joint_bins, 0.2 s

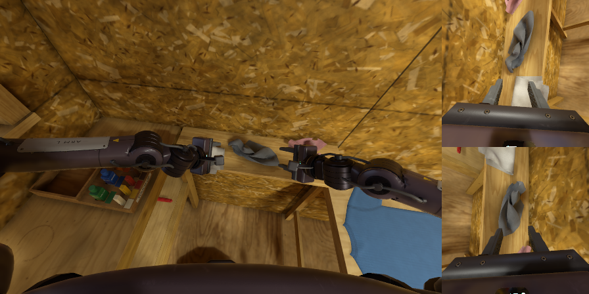R joints 38 85 -65 129 -18 -23 12, 486 -225 1124, 68 33 -66, 70 -3 71, 50. L joints 84 47 -106 122 -25 -37 33, 499 15 1137, 61 -45 -66, -69 10 -71, 50. Torso joints 930. Base. Head 0 52. Camera 131 -2 1635, 62 0 -79, 0 -100 0

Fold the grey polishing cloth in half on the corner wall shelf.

129 133 130 125 125 137 130 116 129 123 132 125 118 129 138 117 128 128 128 128 128 128
